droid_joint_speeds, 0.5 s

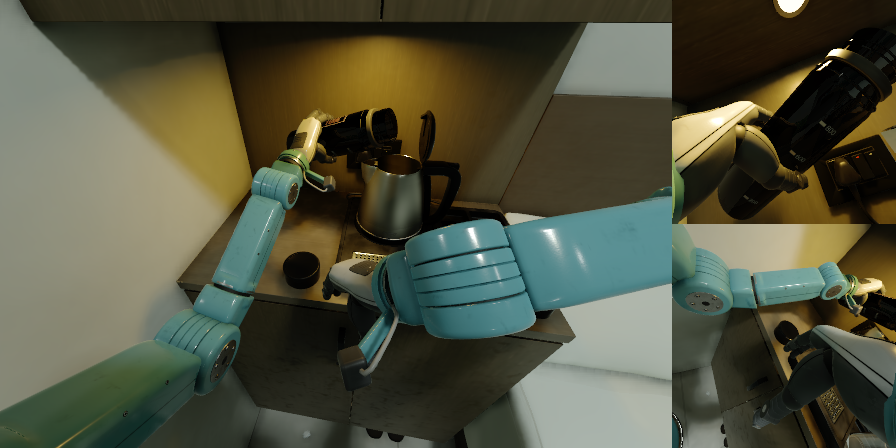R joints 104 22 -88 133 -119 78 -100, 355 26 95, -5 4 -100, 81 59 -1, 96, tips 15 -11 123, 21 104 125, 4 104 126. L joints 51 0 -12 81 2 -22 25, 753 118 202, 84 -36 -41, -49 -17 -85, 70, tips 14 -4 124, 21 -89 125, 4 -90 125. Torso joints 279. Camera 164 13 430, 77 12 -63, 16 -99 0

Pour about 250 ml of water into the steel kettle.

[0.00, 0.00, 0.00, 0.00, 0.00, 0.00, 0.00, 0.00, 0.000, 0.000, 0.000, 0.000, 0.000, 0.000, 0.000, 0.000, 0.000, 0.00, 0.00, 0.00, 0.00, 0.00, 0.00, 0.00, 0.43, 0.000, 0.000, 0.000, 0.000, 0.000, 0.000, 0.000, 0.000, 0.000, 0.000]
